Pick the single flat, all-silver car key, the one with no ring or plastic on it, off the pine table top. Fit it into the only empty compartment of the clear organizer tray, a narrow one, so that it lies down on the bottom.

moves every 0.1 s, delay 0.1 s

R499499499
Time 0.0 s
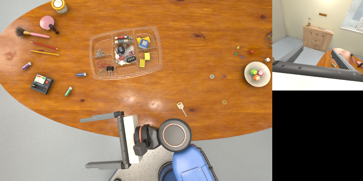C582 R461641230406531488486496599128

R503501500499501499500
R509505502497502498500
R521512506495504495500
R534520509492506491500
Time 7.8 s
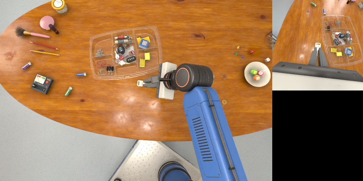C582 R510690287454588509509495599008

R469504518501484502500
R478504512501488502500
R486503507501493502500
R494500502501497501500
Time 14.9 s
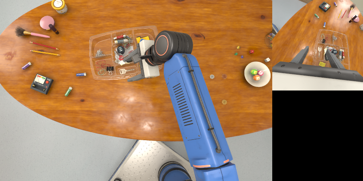C582 R494683300450586498485494599080

hold
hold
hold
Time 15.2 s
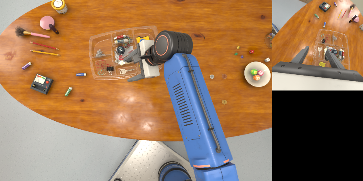C582 R494683300450586498485494599080

hold
hold
hold
hold
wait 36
done
